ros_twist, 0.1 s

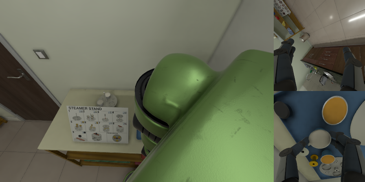R -26 -614 55, 0 0 -100, 96 28 0, 48, tips 0 -33 145, 12 32 147, -12 32 147. L 531 582 230, 50 31 -81, -87 19 -46, 126, tips 0 75 145, 12 -74 147, -12 -74 147. Base. Head -60 49. Camera 71 -68 932, 33 -57 -75, -87 -50 0

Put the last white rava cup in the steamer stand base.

right_twist: {linear: {x: 0.206, y: 0.038, z: 0.093}, angular: {x: -0.01, y: 0.00, z: 0.13}}
right_gripper: {position: 0.033}
right_thumb: {thumb_x: 0.000, thumb_y: 0.000, thumb_z: 0.000}
right_index: {index_x: 0.000, index_y: 0.000, index_z: 0.000}
right_middle: {middle_x: 0.000, middle_y: 0.000, middle_z: 0.000}
left_twist: {linear: {x: 0.000, y: 0.000, z: 0.000}, angular: {x: 0.00, y: 0.00, z: 0.00}}
left_gripper: {position: 0.126}
left_thumb: {thumb_x: 0.000, thumb_y: 0.000, thumb_z: 0.000}
left_index: {index_x: 0.000, index_y: 0.000, index_z: 0.000}
left_middle: {middle_x: 0.000, middle_y: 0.000, middle_z: 0.000}
cmd_vel: {linear: {x: 0.000, y: 0.000}, angular: {z: 0.00}}
head: {pan: 0.00, tilt: 0.00}
